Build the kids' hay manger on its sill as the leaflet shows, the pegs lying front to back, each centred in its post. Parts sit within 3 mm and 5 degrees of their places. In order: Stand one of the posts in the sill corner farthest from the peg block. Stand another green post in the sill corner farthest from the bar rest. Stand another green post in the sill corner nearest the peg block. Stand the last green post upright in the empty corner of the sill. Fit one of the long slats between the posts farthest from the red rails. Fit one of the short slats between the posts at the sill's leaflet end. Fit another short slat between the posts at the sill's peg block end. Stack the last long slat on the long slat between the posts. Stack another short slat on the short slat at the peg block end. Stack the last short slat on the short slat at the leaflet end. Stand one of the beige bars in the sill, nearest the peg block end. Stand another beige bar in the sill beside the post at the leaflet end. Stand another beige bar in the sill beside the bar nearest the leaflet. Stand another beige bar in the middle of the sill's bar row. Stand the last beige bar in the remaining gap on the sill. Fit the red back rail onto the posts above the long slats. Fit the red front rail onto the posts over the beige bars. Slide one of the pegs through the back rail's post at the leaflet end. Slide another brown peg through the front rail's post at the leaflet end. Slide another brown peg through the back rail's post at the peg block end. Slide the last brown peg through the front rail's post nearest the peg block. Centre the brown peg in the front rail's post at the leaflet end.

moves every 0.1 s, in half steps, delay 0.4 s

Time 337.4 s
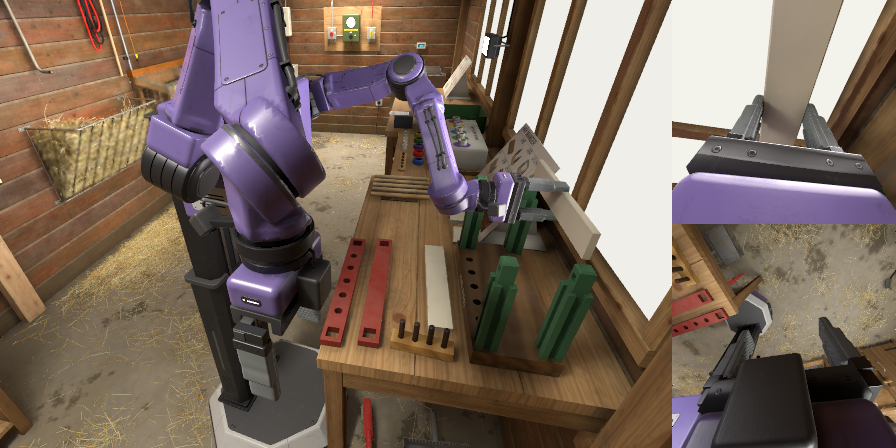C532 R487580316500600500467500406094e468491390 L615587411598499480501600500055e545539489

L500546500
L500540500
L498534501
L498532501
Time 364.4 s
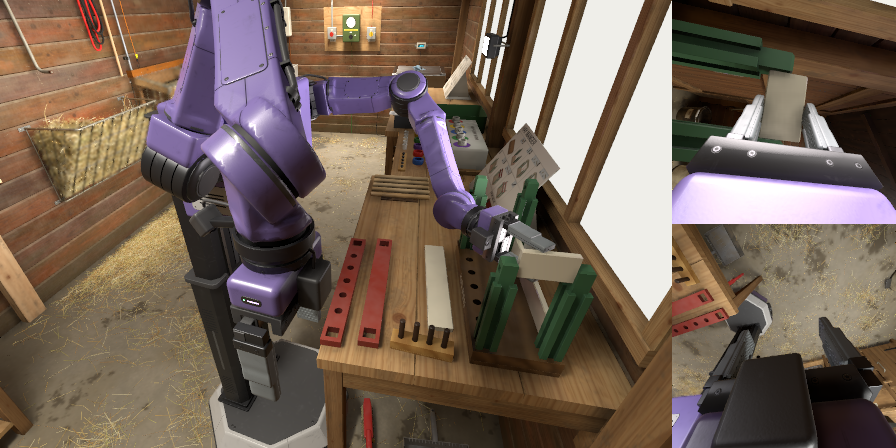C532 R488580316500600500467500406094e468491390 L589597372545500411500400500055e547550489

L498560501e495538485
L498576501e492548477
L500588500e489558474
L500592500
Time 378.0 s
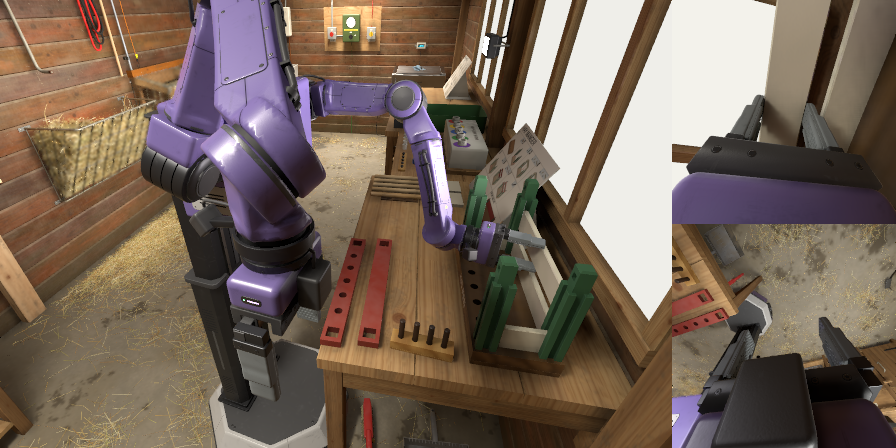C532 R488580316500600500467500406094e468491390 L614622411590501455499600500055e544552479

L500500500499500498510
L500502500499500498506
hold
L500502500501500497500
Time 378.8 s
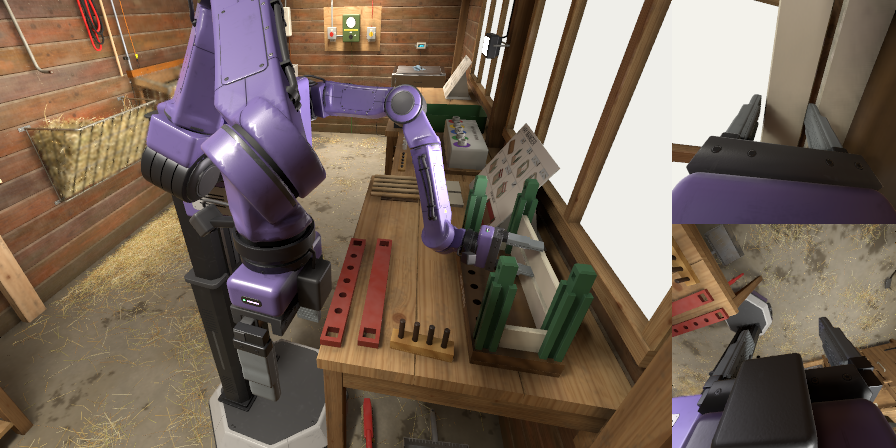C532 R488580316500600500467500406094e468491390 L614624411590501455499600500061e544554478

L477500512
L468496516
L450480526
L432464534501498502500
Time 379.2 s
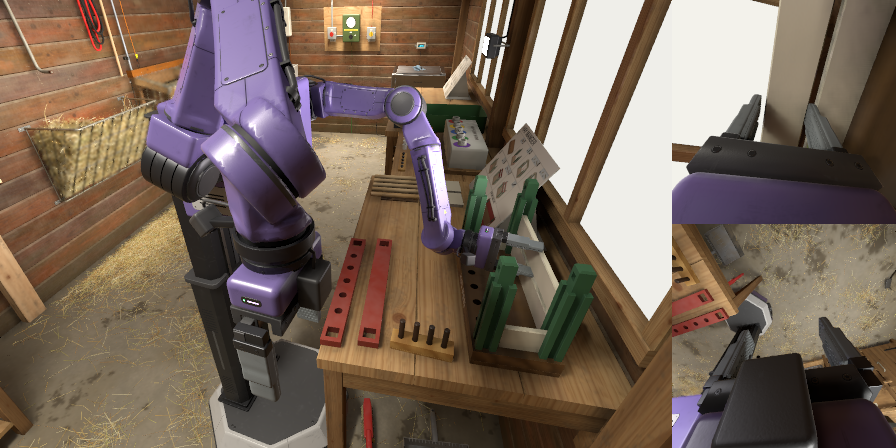C532 R488580316500600500467500406094e468491390 L613624411590500455500600500061e544555478

L406462546506494508500
L387470556514488518507
L377482574521482528500
L379492593530478537500
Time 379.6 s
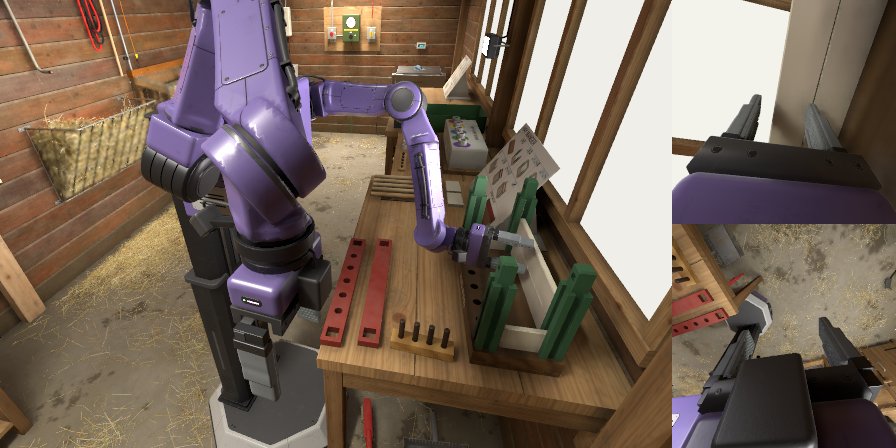C532 R488580316500600500467500406094e468491390 L608623414589500455500600500061e544552478

L392500611535474544500
L409508625538472551500
L427514637539470555500
L443520643540470557500
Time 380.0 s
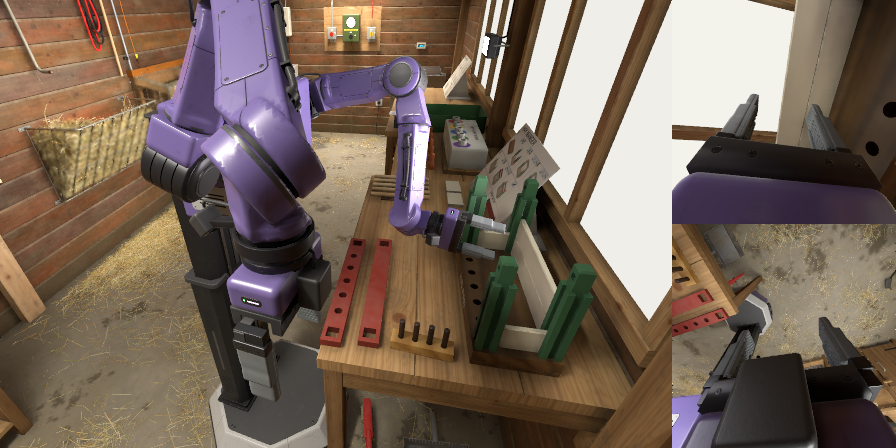C532 R487580316500600500467500406094e468491390 L590619424592514463488599508068e542535482

L460524648541472558500
L473528652540472561500
L485530655538472562500
L494530656536474563500
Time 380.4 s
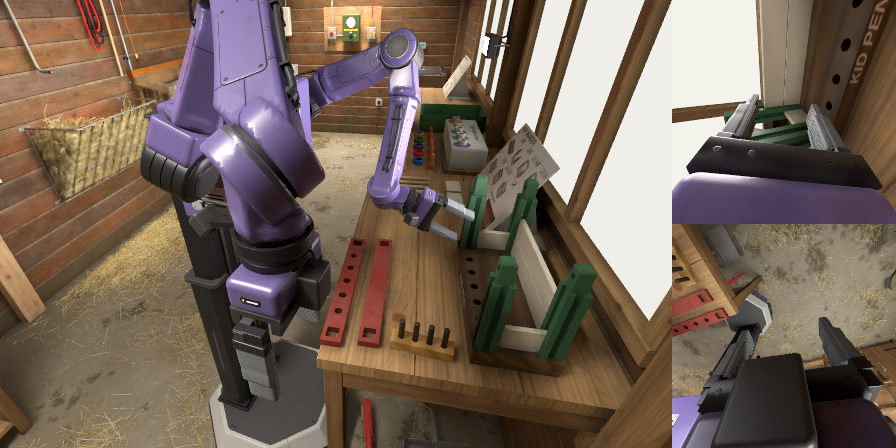C532 R487580316500600500467500406094e468491390 L578620444588544482461589524068e541524495

L505530655534474562500
L514532656533476560500
L525532655530476559500
L534532656529478557500
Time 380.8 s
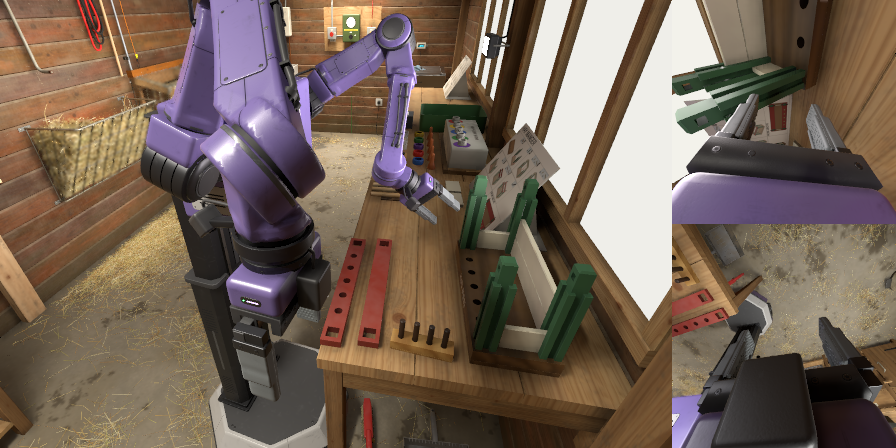C532 R487580316500600500467500406094e468491390 L575624467571570506432566533068e538518513

L542532656529478555500
L551532655526478554500
L559532653524478549500
L568532649520478541500
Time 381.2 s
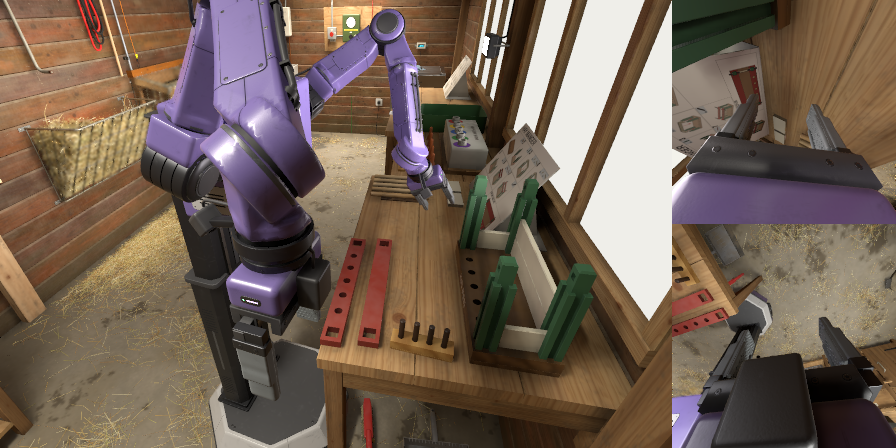C532 R487580316500600500467500406094e468491390 L577628488549584525414540533068e536517523

L581534644513484529500
L588534636
L591532622
L587528604
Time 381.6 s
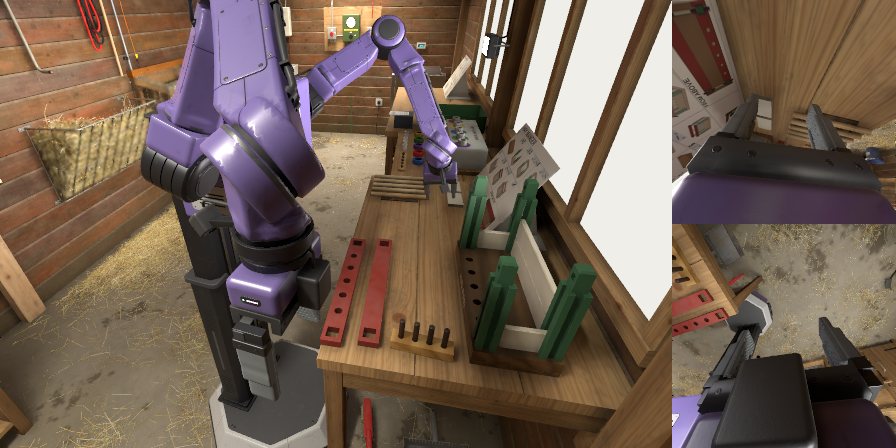C532 R487580316500600500467500406094e468491390 L585633512521589541404511525068e536520529

L577524580502502499500
L564518557
L543512533
hold
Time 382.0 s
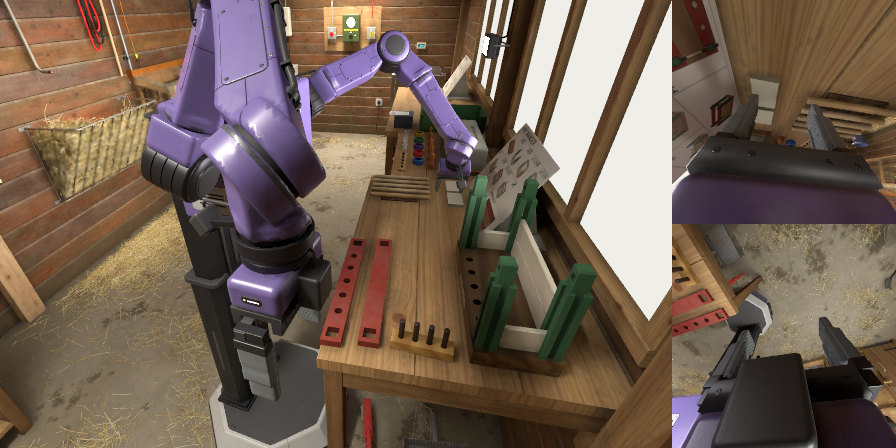C532 R488580316500600500467500406094e468491390 L600639534509589545402500520068e540531533

L511502506
hold
hold
hold
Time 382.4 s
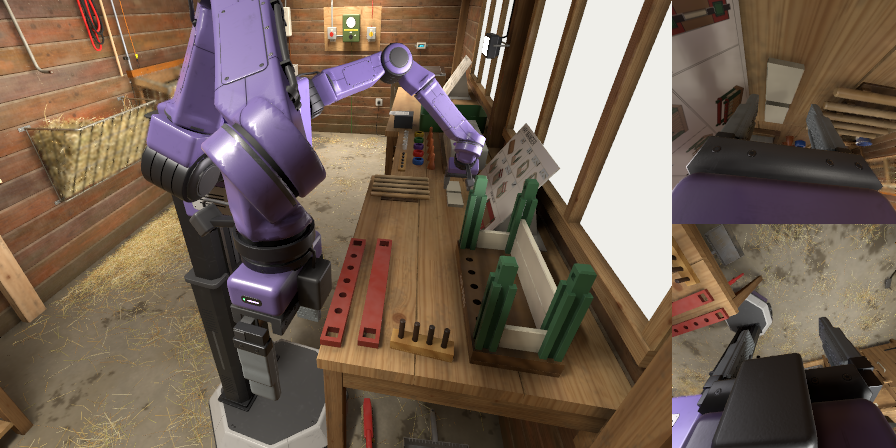C532 R488580316500600500467500406094e468491390 L608641541509589546402500520068e542537533

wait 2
L499500498
hold
L501500497
hold
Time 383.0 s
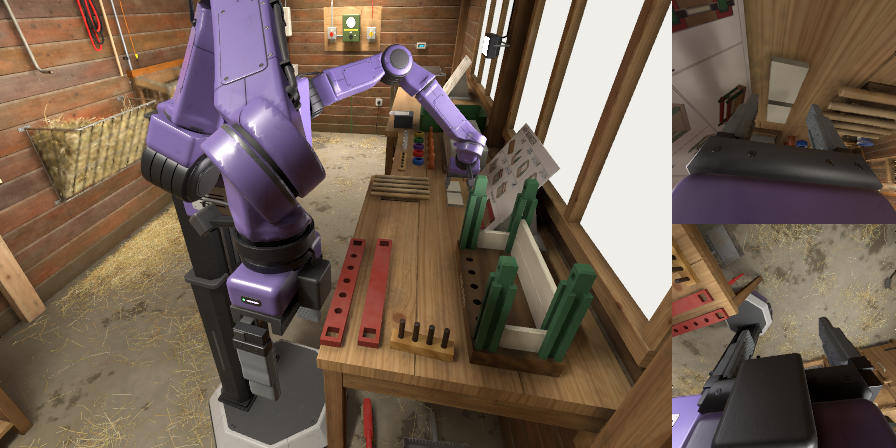C532 R487580316500600500467500406094e468491390 L609642541510588546402500521068e542538533

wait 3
L499520507
L500542515500498500500
L501562522
L503570523
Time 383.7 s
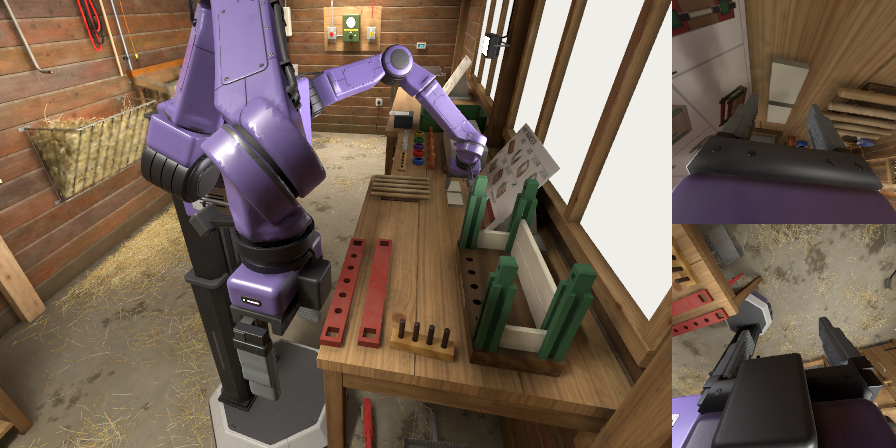C532 R488580316500600500467500406094e468491390 L609642541510588546402500521068e542538532

L504564520
L503552516
L502534510
L501522506
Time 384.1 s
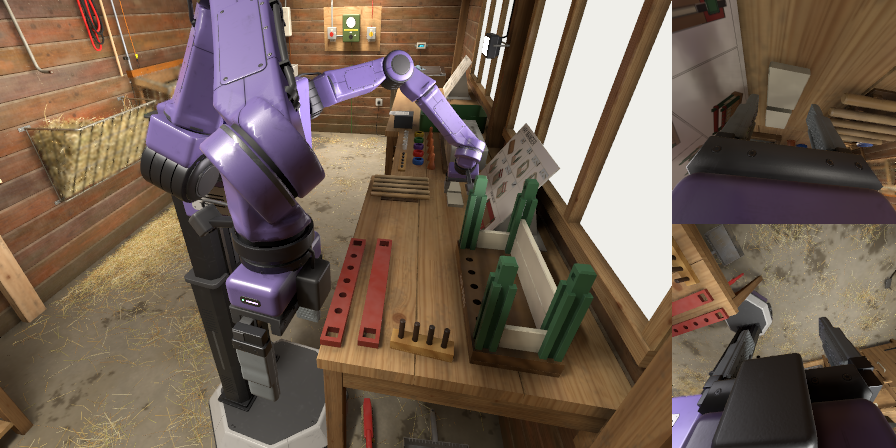C532 R487580316500600500467500406094e468491390 L609649543509588546402500520068e544543532

hold
L500506500500500500480
L500502500
hold
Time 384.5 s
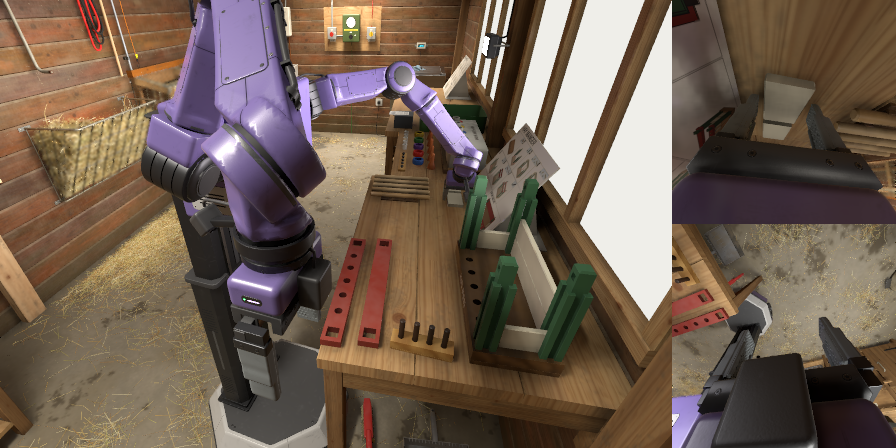C532 R488580316500600500467500406094e468491390 L609656545509588546402500520068e545549531

hold
L500498500
L500492500500500500490
L500480500
L500460500
L498442501
L498426501
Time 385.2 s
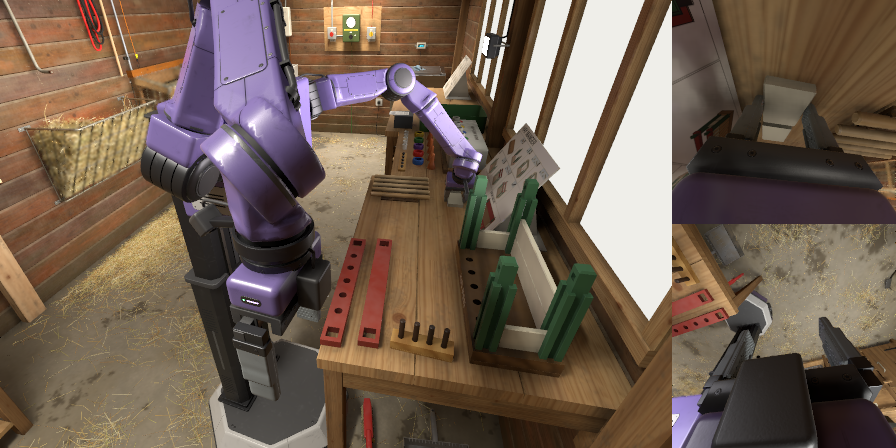C532 R487580316500600500467500406094e468491390 L609657545509588546402500520055e545549531

L498422501
L500440500
L500464500
hold
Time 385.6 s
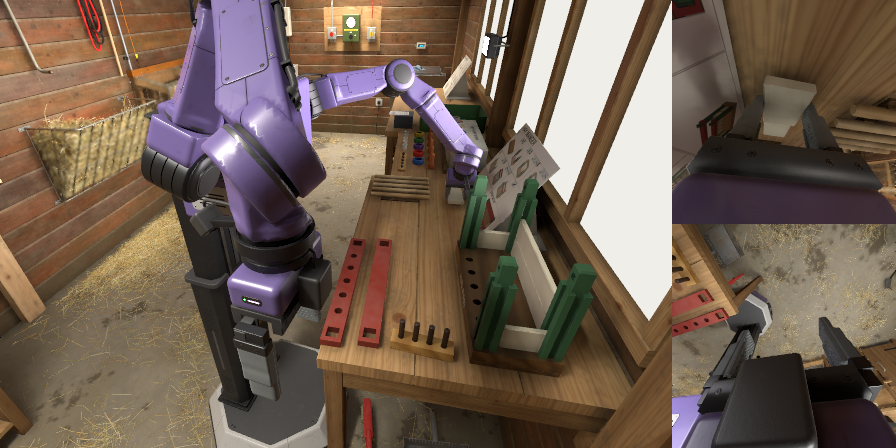C532 R488580316500600500467500406094e468491390 L609652545509588546402500520055e544546532

hold
hold
hold
L500470489495502498500
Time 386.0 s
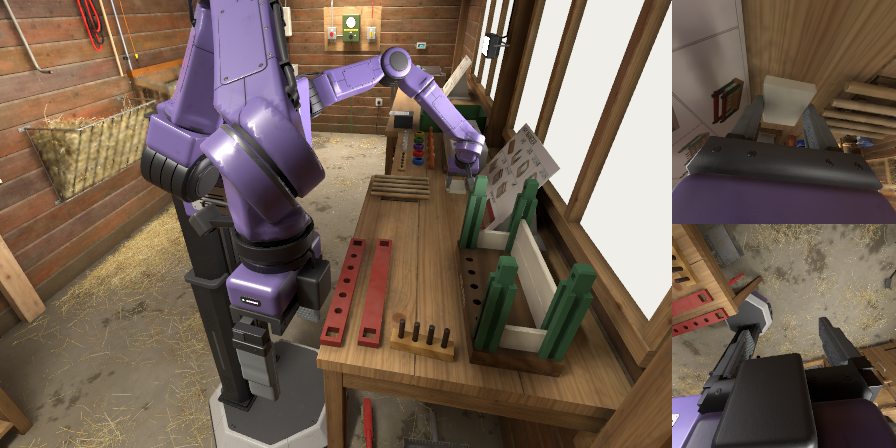C532 R487580316500600500467500406094e468491390 L609642545509588546402500520055e542539535

L498440477490504498500
L498404455482504495500
L496380436477506493500
L495368415470508491500e445424535
